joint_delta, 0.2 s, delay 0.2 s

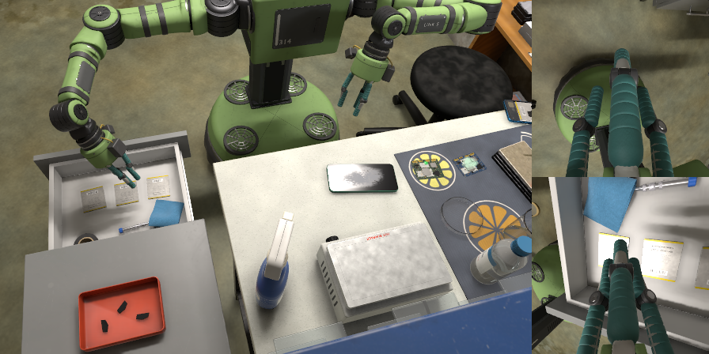R joints 83 95 -86 81 119 -74 -50, 407 -526 102, 32 38 -87, 55 -82 -16, 18. L joints 106 51 -83 141 93 -77 123, 363 84 202, 30 -30 -90, 44 -80 41, 46. Torso joints 349. Camera 1010 -369 1051, -48 17 -86, 25 97 5

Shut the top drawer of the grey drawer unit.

R532629544703304515690490 L501500501499502499500500 T499
